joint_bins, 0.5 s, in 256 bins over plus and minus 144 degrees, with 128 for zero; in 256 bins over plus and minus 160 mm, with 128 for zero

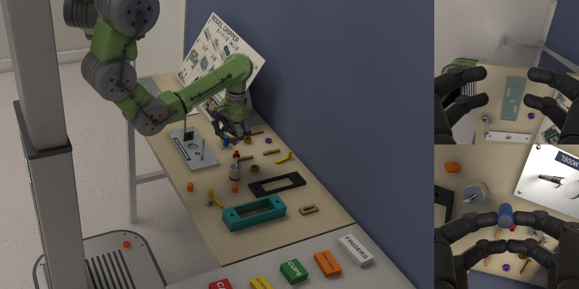R joints -11 -18 40 85 128 137 28, 420 -133 108, -1 -1 -100, -37 93 -1, 13, tips 18 -15 130, 18 13 131, -18 7 127, -18 -7 127. L joints 57 -9 48 70 126 140 -104, 304 542 148, 0 0 -100, 99 12 0, 44, tips 18 30 131, 18 -30 131, -18 -30 131, -18 29 130. Torso joints 823. Base. Camera -224 -1238 1050, 38 70 -60, 90 -42 8

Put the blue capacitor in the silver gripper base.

114 127 121 130 135 117 132 0 128 128 128 128 128 128 128 128 128 128 128 128 128 128 128 128 128 128 128 89 128 128 128 128 128 128 128 128 128 128 128 128 128 128 128 128
